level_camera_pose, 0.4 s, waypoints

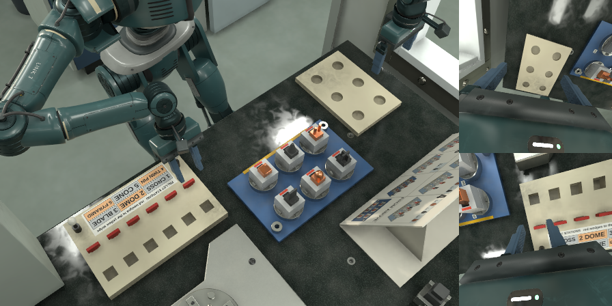R -118 989 574, 22 93 -30, -79 -1 -61, 44. L 385 901 845, 0 100 0, -76 0 -65, 110. Base. Camera 1085, -2 85 53, 100 2 0
R470747393522593470421499439044 L596725461500600500424500435110 B500500500

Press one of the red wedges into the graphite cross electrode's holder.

R469751393522593470421499439044
